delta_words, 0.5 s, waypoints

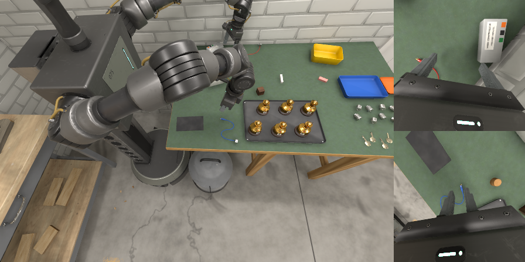R 74 621 433, -24 97 9, 37 0 93, 24. L 145 684 915, -25 97 -8, -31 0 95, 100. Base. Camera 737, -7 89 45, 100 7 0

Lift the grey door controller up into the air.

R right 0 tipaway 0 L left 41 up 15 away 3 tipaway 2 cw 41 tipleft 5 open 10 B500500500
